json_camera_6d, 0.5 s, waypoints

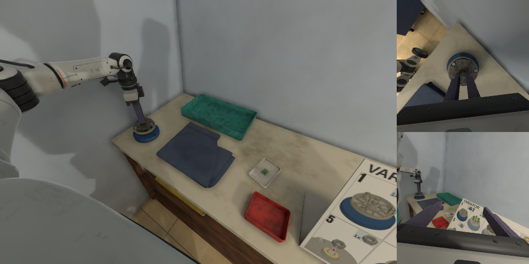R 401 215 34, -11 -59 80, 99 -9 7, 128. L -277 -64 678, 0 72 69, -29 -66 69, 18. Base. Head 26 44. Camera 528, 0 -72 -69
{"right": {"position": [0.401, 0.215, 0.034], "rotation": [-0.032, -0.803, -0.595, 0.994, -0.090, 0.067], "gripper": 0.128}, "left": {"position": [-0.277, -0.064, 0.678], "rotation": [-0.956, 0.206, -0.208, -0.293, -0.663, 0.689], "gripper": 0.018}, "base": [0.000, 0.000, 0.000], "head": [0.452, 0.767]}

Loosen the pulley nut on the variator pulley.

{"right": {"position": [0.401, 0.215, 0.034], "rotation": [-0.032, -0.803, -0.595, 0.994, -0.090, 0.067], "gripper": 0.128}, "left": {"position": [-0.277, -0.064, 0.678], "rotation": [-0.826, 0.395, -0.403, -0.564, -0.573, 0.595], "gripper": 0.033}, "base": [0.000, 0.000, 0.000], "head": [0.452, 0.767]}
